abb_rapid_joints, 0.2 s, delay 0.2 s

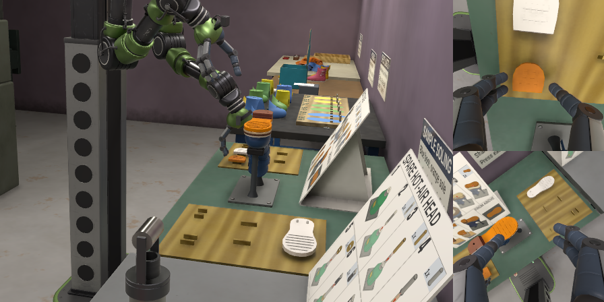R joints 41 -17 144 49 -100 90, 390 -348 1119, 46 -19 -86, -49 -87 -7, 80, tips 0 -49 146, 12 48 147, -12 48 147. L joints -41 -10 90 -32 -52 -125, 378 19 805, 0 -1 -100, 100 0 0, 66, tips 0 42 146, 12 -41 147, -12 -41 147. Torso joints 760. Base. Camera 655 -1740 1305, -17 95 -27, 98 19 5
T_ROB_R: MoveAbsJ [40.5,-16.9,143.9,49.5,-100.0,90.3], vmax, fine, tool0;
T_ROB_R: g_MoveTo 80.1;
T_ROB_R: Set_thumb [0.0,-48.9,145.9];
T_ROB_R: Set_index [11.5,48.2,146.7];
T_ROB_R: Set_middle [-11.5,48.4,147.0];
T_ROB_L: MoveAbsJ [-41.3,-10.1,90.0,-32.0,-52.2,-124.6], vmax, fine, tool0;
T_ROB_L: g_MoveTo 66.5;
T_ROB_L: Set_thumb [0.0,42.3,145.6];
T_ROB_L: Set_index [11.5,-41.3,146.7];
T_ROB_L: Set_middle [-11.5,-41.2,146.6];
Set_torso [759.6];
Set_base [0.0,0.0,0.0];

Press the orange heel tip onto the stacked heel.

T_ROB_R: MoveAbsJ [58.4,-21.5,139.3,50.0,-90.1,79.4], vmax, fine, tool0;
T_ROB_R: g_MoveTo 80.5;
T_ROB_R: Set_thumb [0.0,-49.2,145.9];
T_ROB_R: Set_index [11.5,48.3,147.1];
T_ROB_R: Set_middle [-11.5,48.8,147.0];
T_ROB_L: MoveAbsJ [-41.2,-9.0,86.3,-32.8,-50.3,-123.3], vmax, fine, tool0;
T_ROB_L: g_MoveTo 57.2;
T_ROB_L: Set_thumb [0.0,37.3,145.6];
T_ROB_L: Set_index [11.5,-36.3,146.7];
T_ROB_L: Set_middle [-11.5,-36.2,146.6];
Set_base [0.0,-0.1,0.0];
